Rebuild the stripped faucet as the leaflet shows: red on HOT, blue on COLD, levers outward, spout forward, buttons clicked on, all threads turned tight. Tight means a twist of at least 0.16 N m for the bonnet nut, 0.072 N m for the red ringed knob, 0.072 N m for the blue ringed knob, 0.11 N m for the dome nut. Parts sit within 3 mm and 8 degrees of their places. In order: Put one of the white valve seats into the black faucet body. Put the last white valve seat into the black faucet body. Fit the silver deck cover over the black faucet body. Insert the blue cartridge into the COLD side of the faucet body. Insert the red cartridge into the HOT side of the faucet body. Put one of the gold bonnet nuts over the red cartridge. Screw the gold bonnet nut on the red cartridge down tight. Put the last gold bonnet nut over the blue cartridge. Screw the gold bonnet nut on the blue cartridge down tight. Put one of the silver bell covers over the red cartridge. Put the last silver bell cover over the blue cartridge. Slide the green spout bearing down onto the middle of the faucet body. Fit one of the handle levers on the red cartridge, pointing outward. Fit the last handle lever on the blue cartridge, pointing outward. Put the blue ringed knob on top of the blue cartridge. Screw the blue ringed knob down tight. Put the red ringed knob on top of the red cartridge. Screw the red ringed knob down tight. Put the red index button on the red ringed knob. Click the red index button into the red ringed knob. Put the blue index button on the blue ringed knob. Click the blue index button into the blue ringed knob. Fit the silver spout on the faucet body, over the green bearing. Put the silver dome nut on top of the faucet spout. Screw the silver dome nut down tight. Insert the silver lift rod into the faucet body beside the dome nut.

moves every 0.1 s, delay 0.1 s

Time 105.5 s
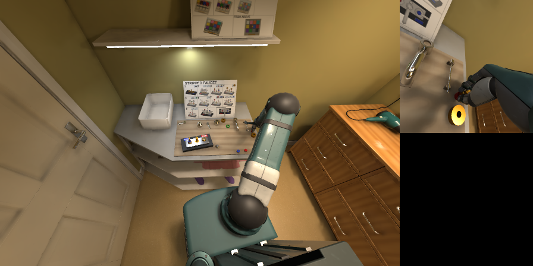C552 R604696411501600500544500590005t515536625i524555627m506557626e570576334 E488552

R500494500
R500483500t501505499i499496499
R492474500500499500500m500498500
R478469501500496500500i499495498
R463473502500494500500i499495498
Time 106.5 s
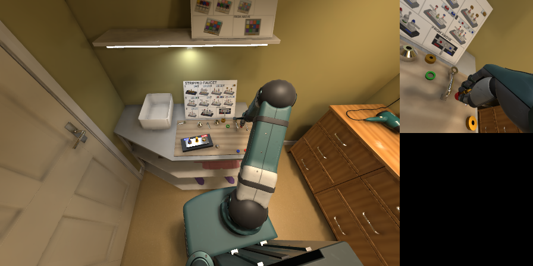C552 R576682410501600501528499596002t514538624i525555626m506555625e557561328 E488552

R444496491500490501500m500499499
R444496488499490501500
R445496486499490501500t501506498i498495498m500498499
R446496484500490500500
R446496481500489500500
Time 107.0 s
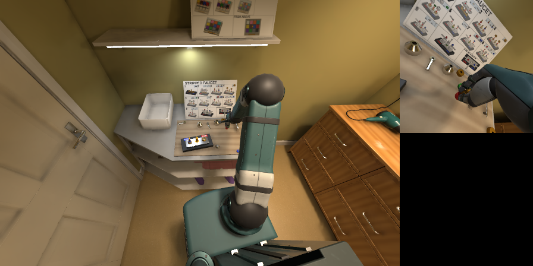C552 R548680404501600500511500599002t515538624i524555626m507555625e544555325 E488552

R446496479500489500500
R448496477500490501500t502506498
R450496475500490501500t502507498
R452497473499489500500
R455499472499489500500
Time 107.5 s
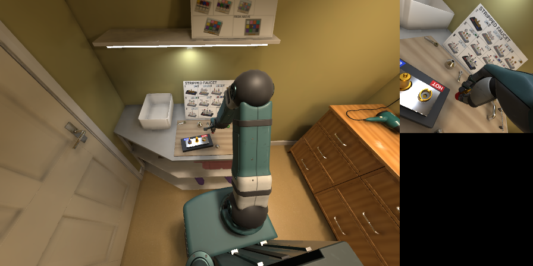C552 R522678393500600501491499600002t515538624i524555626m507554625e533550320 E488552

R464503476500492500500
R476507484500495501500
R487507492500497501500t502505498
R494504497t502504499m500499500
hold
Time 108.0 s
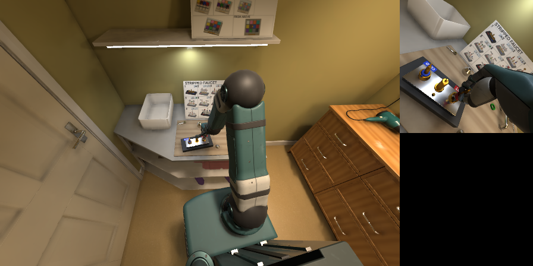C552 R509680384500600501480499598002t515538624i524555626m507554625e526549317 E488552

Rt502505499
Ri499496499
R500500500
hold
hold
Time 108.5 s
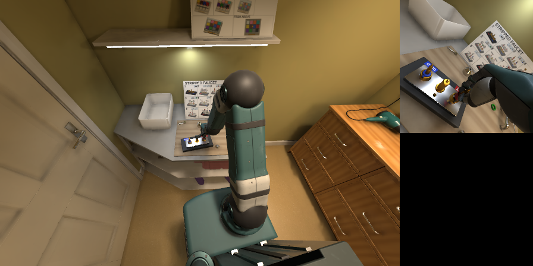C552 R509680384500600501480499598002t515538624i524555626m507554625e526549317 E488552

R500501500500499499500
R499502500501497498500
R499503500502496498500
R499503499502496498500
R499503499502496498500
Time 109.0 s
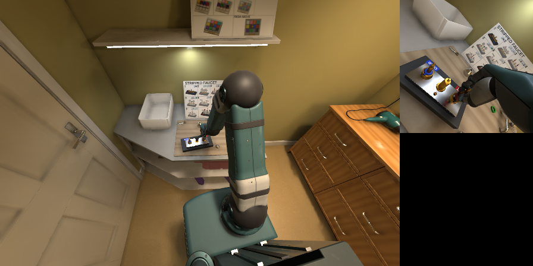C552 R508681384502600503476498597002t515538624i524555626m507554625e526549318 E488552

R499503500502497498500
R500504500502498499500
R500506500
R500508500
R500509500
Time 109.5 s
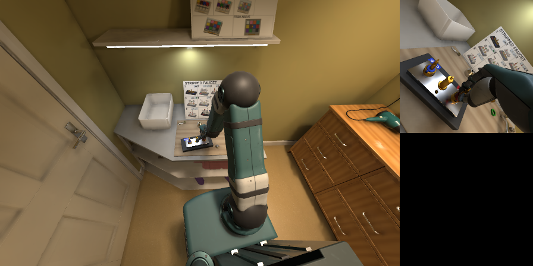C552 R508683384504600506472496596002t515538624i524555626m507554625e525551320 E488552

R500508500499501500500t501506498i499495498m500499499
R500507499498501501500i499494498
R500508499498502501500
R500508499498502501500t501507498i499495498
R500509499498503501500
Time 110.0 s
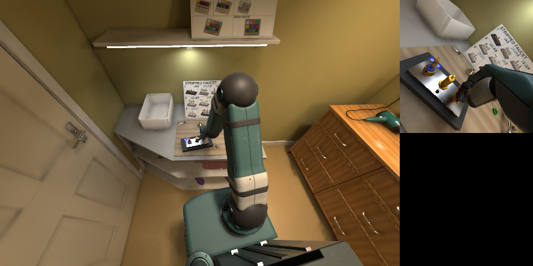C552 R508685385503600504474497596002t515537624i524554626m507554624e525552322 E488552

R501510499497503502500
R501511498497503501500
R500512498498502501500
R500510498498502501500
R500510498498502501500
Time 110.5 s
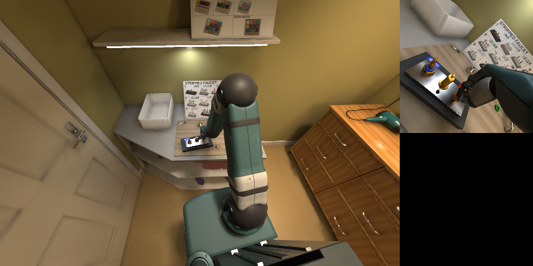C552 R508686385501600502478498598002t514537624i524554625m507554624e525553323 E488552

hold
hold
R500510498498500500500
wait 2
Rt501504499i499498499
Rt500501500i500501500
Rt500498500i500502500m500502500
Rt500496500i500505500m500505500
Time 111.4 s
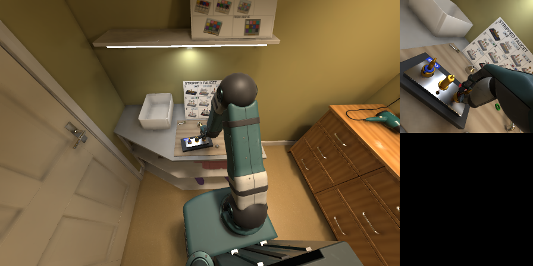C552 R508686385500600501479499598003t514536624i524553625m506554623e525553323 E488552

Rt501489499i501514500m500513501
Rt502475499i500528500m500528502
Rt502474499i500532500m500531502
R501507501t501488500i500532501m500532503
Rt500499501i500508501m500507501
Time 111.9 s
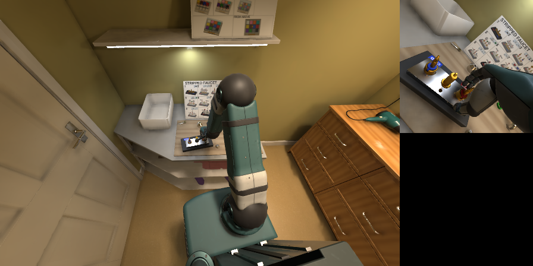C552 R508688384500600500479500598054t515512624i524581624m506582624e525554323 E488552

Ri500495502m500494501
R501499499500500500500i500491502m500490501
Rt500502500i500494500
R500500500i500497500
hold
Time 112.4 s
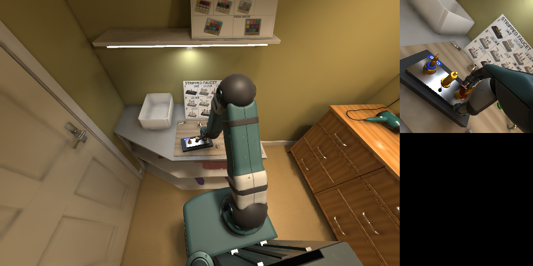C552 R509688384500600500479500598049t515515625i524579625m506579625e525554324 E488552

hold
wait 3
R500494500
R500484500
R506476503500502500500
R515472509500504500500
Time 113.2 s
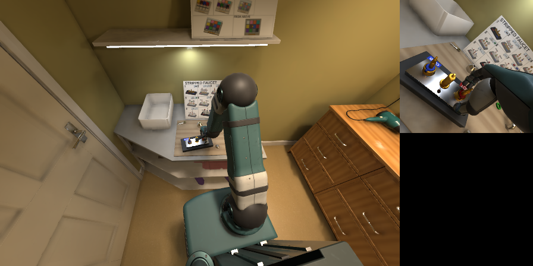C552 R509685384500600500479500598048t515516625i524578626m506579625e525552321 E488552

R528478516500507500500
R540490522500510500500
R548499524500511500500
R551503522500511500500
R553503519500511500500
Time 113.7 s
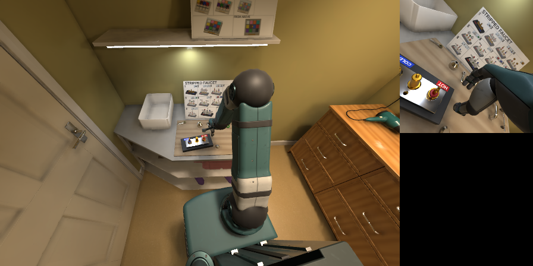C552 R527677393500600500495500600048t515516625i524578626m506579625e535550319 E488552

R555504517500511500500
R555504515500511500500
R556504512500511500500
R556503510500511500500
R557503507500511499500
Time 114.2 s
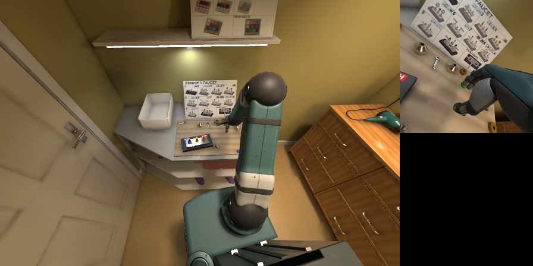C552 R554679401500600499516501599048t515516625i524578626m506579625e547554324 E488552

R556503505501510499500
R556503502501510499500
R557503500500511500500
R557504498500511500500
R555505496500510500500
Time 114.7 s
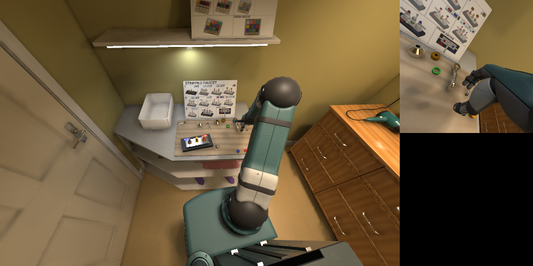C552 R583681403500600499535501594048t515516625i524578626m506579625e559559325 E488552

R552508494500509499500
R542510494500507499500
R526514495500504499500
R512512497500502500500
hold
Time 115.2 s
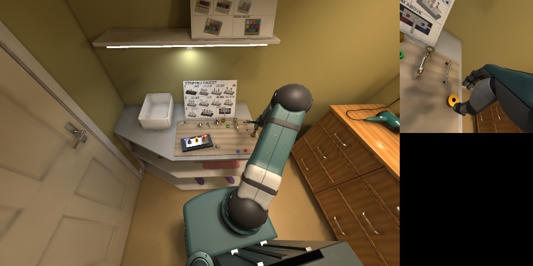C552 R602685401500600499546501589048t515516625i524578626m506579625e567563326 E488552

hold
hold
hold
hold
R500510500501500500500
R500519500
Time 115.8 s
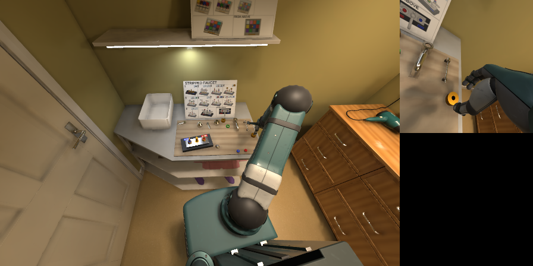C552 R604687401500600500547500588048t515516625i524578626m506579625e569565327 E488552

R500525500
R500525500
R500522500
R500517500
R500509500
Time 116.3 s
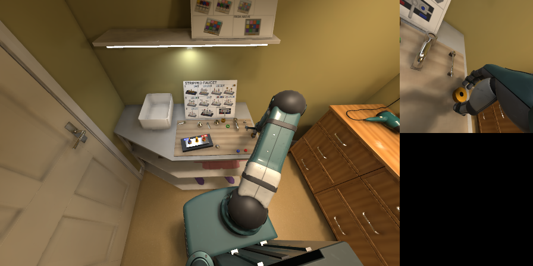C552 R604699400500600500547500588048t515516625i524578626m506579625e571573331 E488552

hold
hold
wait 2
Rt500504500i500495500m500495500
R500501500500500500500
Rt500504500i500495500m500495500
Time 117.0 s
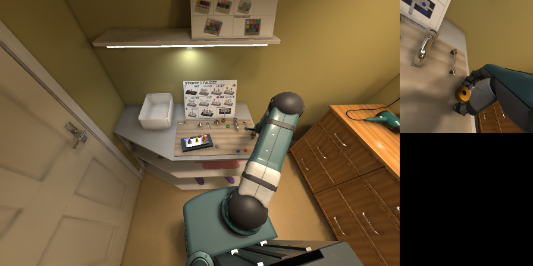C552 R604700401500600500547500588043t515517625i524575626m506575625e571574332 E488552

Rt500505500i500494500m500495500
Ri500494500m500495500
Rt500505500i500494500m500495500
Rt500506500i500494500m500495500
Ri500494500m500495500
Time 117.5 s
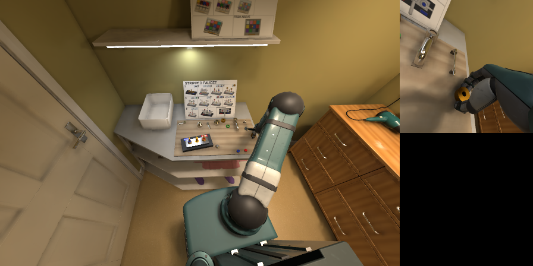C552 R604700401500600500547500588033t515520625i524568626m506568625e571573332 E488552

Rt500502500i500498500m500495500
R500502499t500504499i500497499m500499499
Rt500509499i499496499m500498499
Rt501513497i499494498m500497498
R499496500t501514497i499493498m500495498
R499486500i499492498
R489478502500498500500
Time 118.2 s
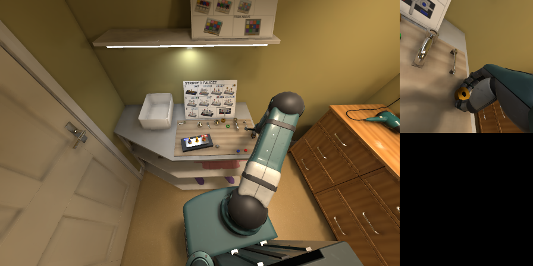C552 R603700400500600500547500588029t515523625i524567626m506566625e571573331 E488552

R472475504500495500500
R458479506500492500500
R451484505500491500500
R448487503500490500500
R447488502500490500500
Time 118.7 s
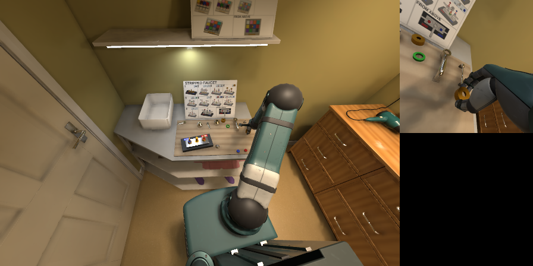C552 R588689402500600500538499593028t515523625i524566626m506566625e562564328 E488552

R446489500500490500500
R446489499500490500500
R446489496500490500500
R446489494500490500500
R447489491499490500500
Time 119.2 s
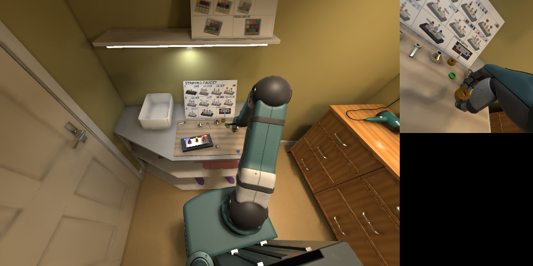C552 R558683402501600501518499598028t515523625i524566626m506566625e547556325 E488552

R447489489499490501500
R447489487500489501500
R448488485500489500500
R449488483500489500500
R450488480500489501500
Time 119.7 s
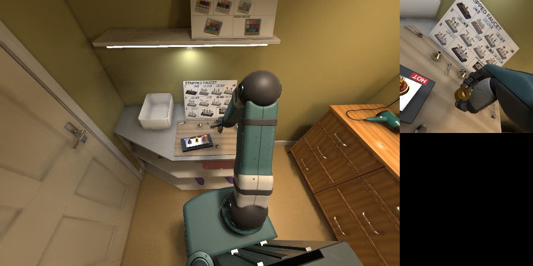C552 R534677396501600501500499600028t515523625i524566626m506566625e537550320 E488552

R452490479499490501500
R455492478499490500500
R464496482500491500500
R476503487500494500500
R486505493
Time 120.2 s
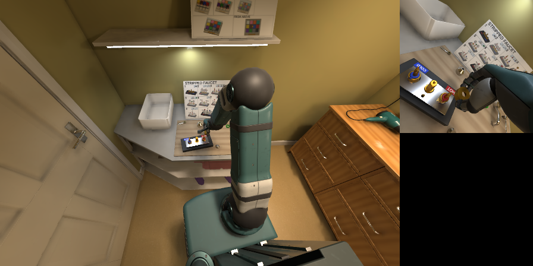C552 R512673386501600500482500598028t515523625i524566626m506566625e529545313 E488552

R494504497
hold
R499500500500500500500
hold
hold
hold
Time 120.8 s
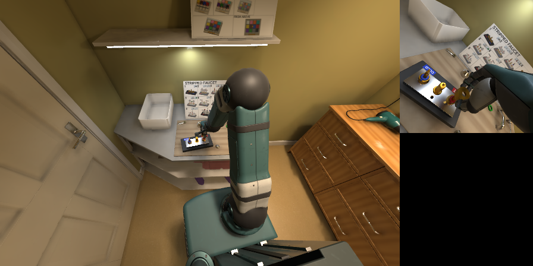C552 R508675384500600500480500598028t515523625i524566626m506566625e527546313 E488552

R500503501501501501500
R500507503
R500513503501501501500
R500517501
R501520500
R500520500
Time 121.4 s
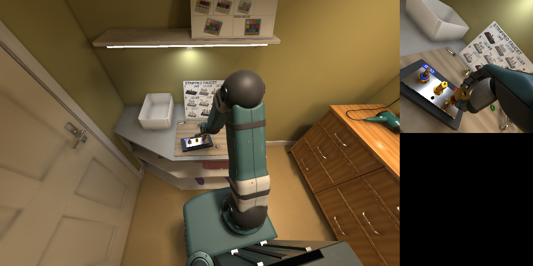C552 R508681385499600502481498598028t515523625i524566626m506566625e526550319 E488552

R500517500
R500513500
R500507500
R500502500
R500501500
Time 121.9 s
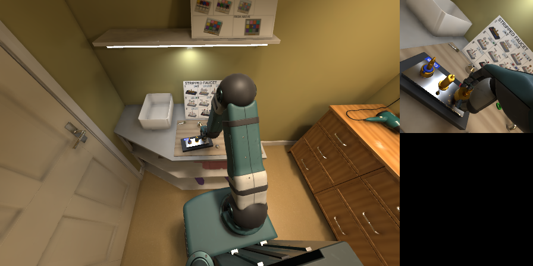C552 R508687385499600502481498598028t515523625i524566626m506566625e525554323 E488552

R499501500
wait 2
R502501498499517512500t502514497i499492498m500494498
R504502497498533525500t502517496i499491498m500493498
R505503495501540532500t503517496m500492497
R505503494506538535500t504517496i498490497m500491497
